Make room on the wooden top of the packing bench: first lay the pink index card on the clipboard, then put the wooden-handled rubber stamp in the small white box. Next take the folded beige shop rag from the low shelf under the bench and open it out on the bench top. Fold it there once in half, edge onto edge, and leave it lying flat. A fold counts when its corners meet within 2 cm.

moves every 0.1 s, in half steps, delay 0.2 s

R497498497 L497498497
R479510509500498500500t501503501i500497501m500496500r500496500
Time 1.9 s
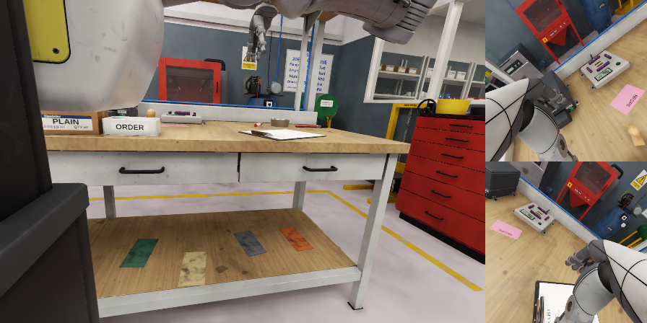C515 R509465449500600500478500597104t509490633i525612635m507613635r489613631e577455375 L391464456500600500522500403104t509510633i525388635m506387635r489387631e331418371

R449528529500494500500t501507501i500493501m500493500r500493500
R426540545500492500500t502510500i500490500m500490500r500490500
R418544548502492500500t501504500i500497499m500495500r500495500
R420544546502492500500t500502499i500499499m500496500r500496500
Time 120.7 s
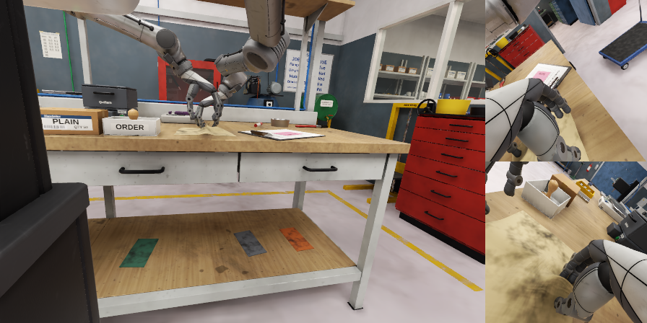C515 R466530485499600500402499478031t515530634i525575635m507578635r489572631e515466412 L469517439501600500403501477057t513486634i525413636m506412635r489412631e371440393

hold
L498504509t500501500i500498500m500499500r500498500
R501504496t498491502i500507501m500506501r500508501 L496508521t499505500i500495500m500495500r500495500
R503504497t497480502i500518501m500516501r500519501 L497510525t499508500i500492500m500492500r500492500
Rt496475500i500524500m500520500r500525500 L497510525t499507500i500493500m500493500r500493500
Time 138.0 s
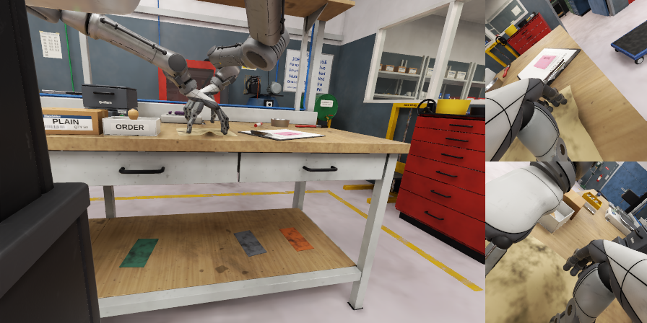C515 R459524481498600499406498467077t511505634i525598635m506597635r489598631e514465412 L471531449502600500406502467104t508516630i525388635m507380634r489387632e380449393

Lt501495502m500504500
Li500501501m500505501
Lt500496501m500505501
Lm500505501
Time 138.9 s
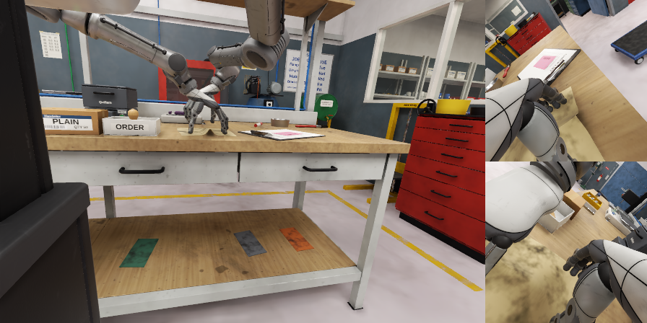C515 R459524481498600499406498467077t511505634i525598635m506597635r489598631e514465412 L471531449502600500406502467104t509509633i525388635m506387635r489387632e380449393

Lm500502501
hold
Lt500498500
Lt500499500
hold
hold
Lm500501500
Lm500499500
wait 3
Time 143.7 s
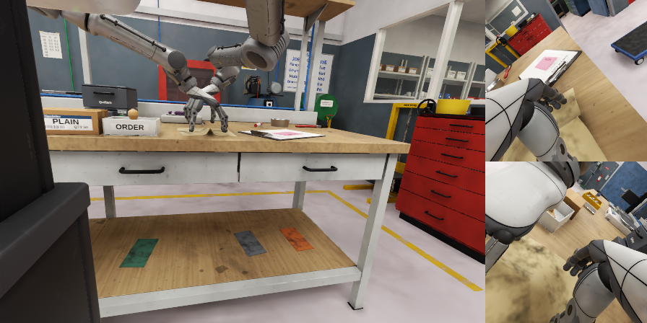C515 R459524481498600499406498467077t511505634i525598635m506597635r489598631e514465412 L471528449502600500406502467102t509506633i525388635m507388636r489387632e379446393

hold
hold
L497506495504500491500
L496516493505500485500
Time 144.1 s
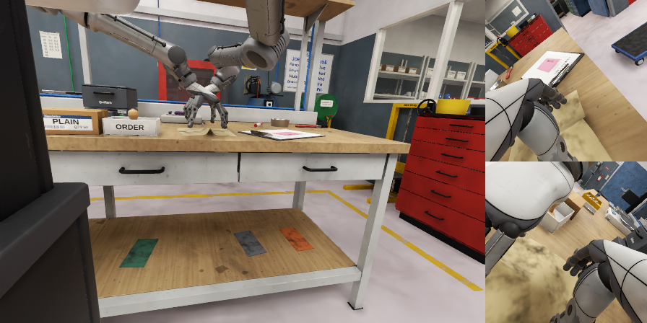C515 R459524481498600499406498467077t511505634i525598635m506597635r489598631e514465412 L471526450502600500406502467104t509510633i525388635m507387636r489387632e379445393

L496520493504500489500
L497516495
L491508496
L485502495
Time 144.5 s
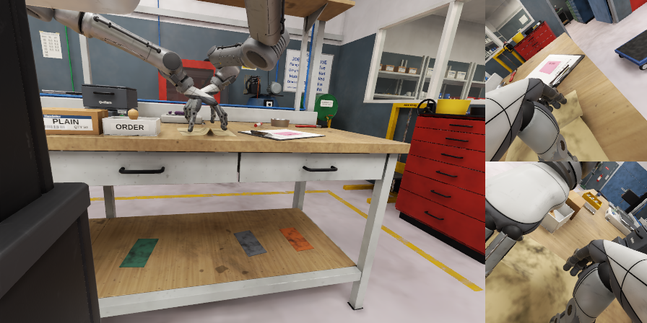C515 R459524481499600499406498467077t511505634i525598635m506597635r489598631e514465412 L471529449509600503406509467104t509510633i525388635m507387636r489387632e376449392

L479500496
L477500497
L476500495
L478500494
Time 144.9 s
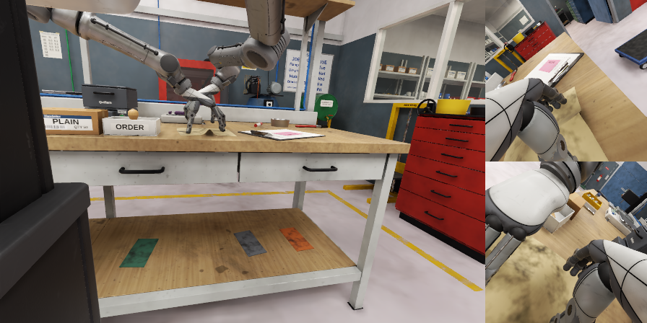C515 R460524481498600499406498467077t511505634i525598635m506597635r489598631e514465412 L468530449509600503406509467104t509510633i525388635m507387636r489387632e374449392

L485496495
L493490495t500501500
L499476496
L499464496
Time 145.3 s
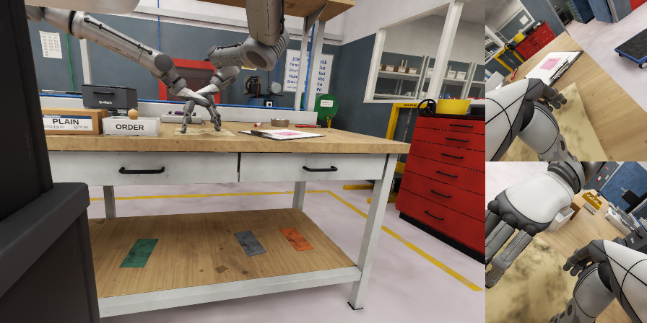C515 R459524481498600499406498467077t511505634i525598635m506597635r489598631e514465412 L464529449508600503406509467104t509510633i525388635m507387636r489387632e370449392

L499472496e501482504
Lt500499500
hold
hold
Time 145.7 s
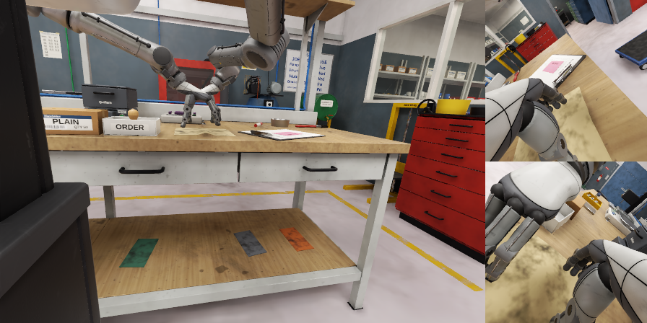C515 R459524481498600499406498467077t511505634i525598635m506597635r489598631e514465412 L465525449509600503406509467104t509511633i525388635m507387636r489387632e369446392

R499500496t500502500i500497500m500498500r500497500 L501500496t500497501i500506501m500504500r500503500
R499502496500502500500t500503500m500499500 L503502495500502502500t501493501i500510501m500507500r500507500
R501504496500504500500t501515500i500491501m500495500 L505502497499504504500t501491501i500511501m500510500r500509500
R502504498500504500500t500501500i500499500m500499500 L506502499499504504500t501491500i500510500m500510500r500510500
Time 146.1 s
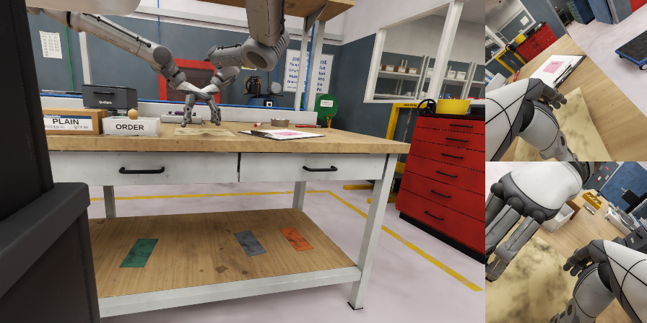C515 R459524481498600499406498467076t511505634i525597635m506597635r489597631e514465412 L465525449509600503406509467104t509509633i525390635m507388636r489388632e369445392

R502504498500504500500e494494501 L506504499501504504500i500504500m500510500r500510500
R499504496502504500500 L503504497500504502500i500503500m500505500r500504500
R499504496502504500500 L503502497498504502500t500498499i500503500m500504500r500504500
R502504498500504500500 L505502497499504504500
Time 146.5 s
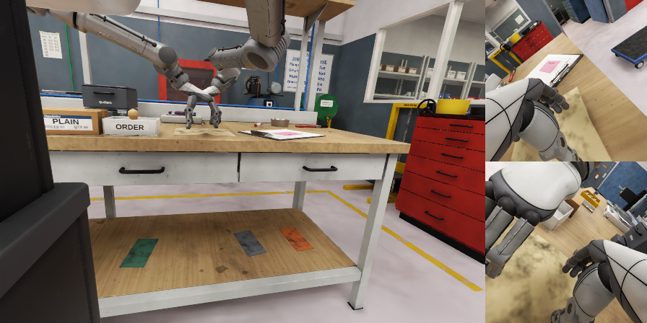C515 R460525481498600499405498470068t512509634i525593635m506594635r489595631e515466412 L466526449506600502405506470079t511497635i525403636m506401636r489401632e373446393

R502504498500504500500 L506502499501504504500t501496500
R502504498500504500500 L506502499499504504500t500496500i500501500m500501500
R501504496500504500500 L503502497498504502500t500485500i500507500m500505499
R499502496500504500500 L503502497500504502500t500499500i500500499m500500499
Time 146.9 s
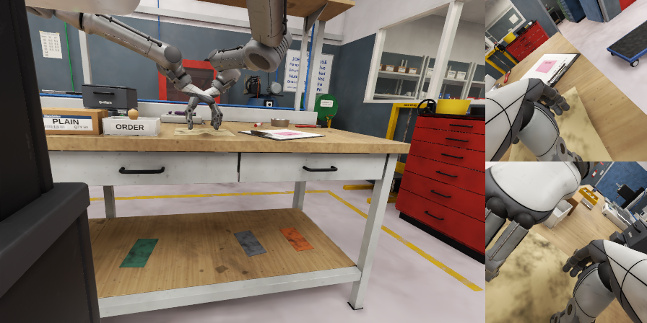C515 R460527481498600500404498473071t511507634i525594635m506595635r489595631e516466411 L467527450504600501404504473074t511495634i525405636m506405636r489404632e376447393

R499500496 L502502498500502502500i500498500m500499500
R499498496
hold
hold
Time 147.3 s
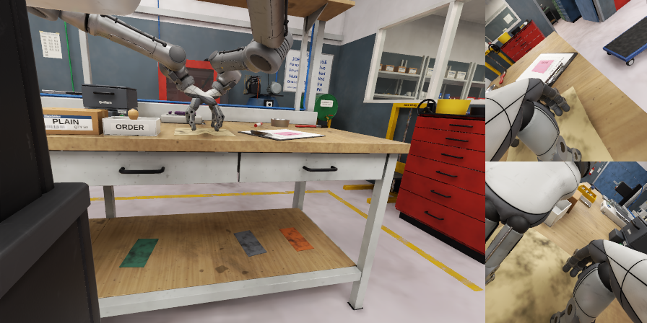C515 R460528481498600499403498475071t511507634i525594635m506595635r489595631e517467411 L468528450502600500403502475068t512490634i525407635m506406635r489405632e379448393

hold
hold
L497496497
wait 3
R499504496 L497504497
R499510496 L497510497
R499514496 L499514496
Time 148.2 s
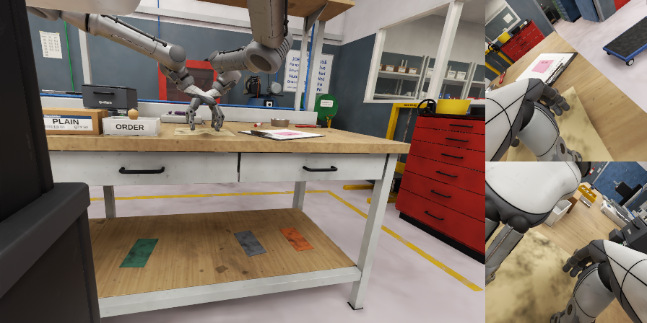C515 R460528481498600499403498475071t511507634i525594635m506595635r489595631e517467411 L468528450502600500403502475071t512492634i525406636m506406635r489405632e379448393

R499512496 L499512496
R497506497 L499508496
hold
hold
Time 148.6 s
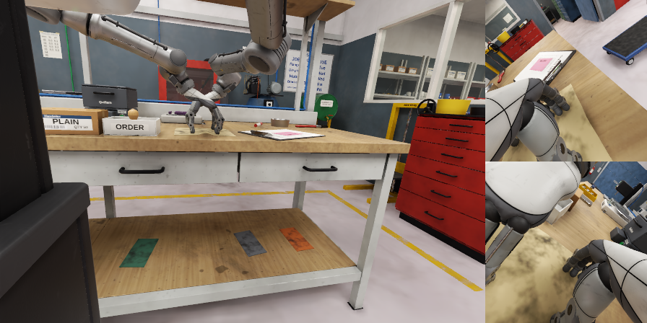C515 R461530481499600500403499475071t511507634i525594635m506595635r489595631e516468411 L468531450502600500403502475071t511493634i525406636m506406635r489405632e379450392

hold
Rt500503500i500496500m500497500r500496500 Lt501497500i500502500m500503500r500503500
Rt501504500i500495500m500495500r500495500 Lt501495500i500504500m500505500r500505500
Ri500495500r500495500 Lm500505500r500505500
Rt501505500i500495500m500495500r500495500 Lt501495500i500504500m500505500r500505500
